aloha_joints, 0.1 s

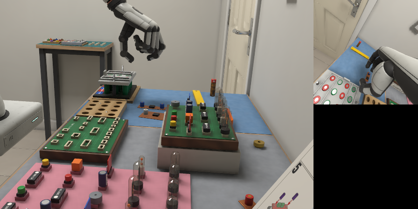R joints -27 -8 120 -38 44 33, 535 201 136, 0 1 -100, 100 0 0, 27, tips 23 29 164, 25 93 156, 9 61 105, -14 57 94, -30 55 84. Torso joints 366. Base. Camera 679 -898 338, -8 95 -31, 100 9 4
[-0.479, -0.142, 2.090, -0.663, 0.760, 0.577, 0.20, 0.023, 0.029, 0.164, 0.025, 0.093, 0.156, 0.009, 0.061, 0.105, -0.014, 0.057, 0.094, -0.030, 0.055, 0.084, 0.366, 0.000, 0.000, 0.000]

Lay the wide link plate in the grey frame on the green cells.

[-0.480, -0.141, 2.088, -0.661, 0.762, 0.574, 0.13, 0.024, 0.039, 0.154, 0.025, 0.091, 0.157, 0.009, 0.061, 0.106, -0.014, 0.057, 0.094, -0.030, 0.056, 0.084, 0.366, 0.042, -0.022, -0.001]
